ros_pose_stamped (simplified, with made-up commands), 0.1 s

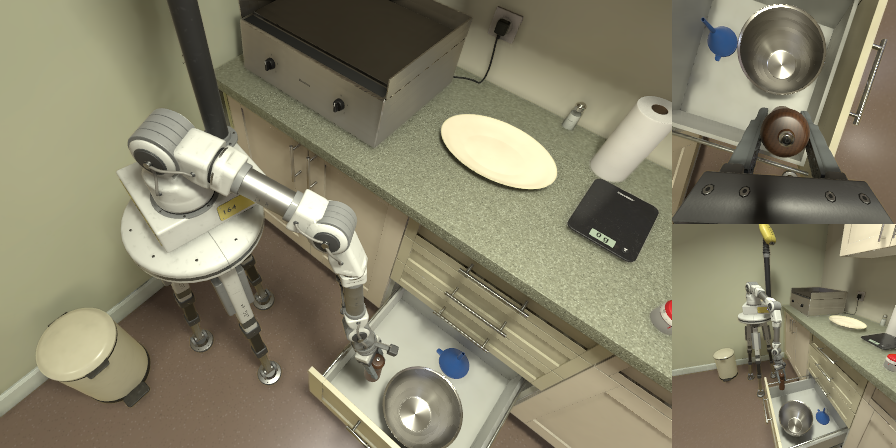R 503 229 332, 34 16 -93, 41 -91 -1, 43. Camera 657 -113 1560, -43 38 -82, 62 78 4
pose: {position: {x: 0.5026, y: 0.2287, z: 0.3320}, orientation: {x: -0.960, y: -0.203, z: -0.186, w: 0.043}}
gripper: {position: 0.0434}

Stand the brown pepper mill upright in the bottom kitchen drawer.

pose: {position: {x: 0.5027, y: 0.2279, z: 0.3122}, orientation: {x: -0.960, y: -0.203, z: -0.186, w: 0.043}}
gripper: {position: 0.0336}
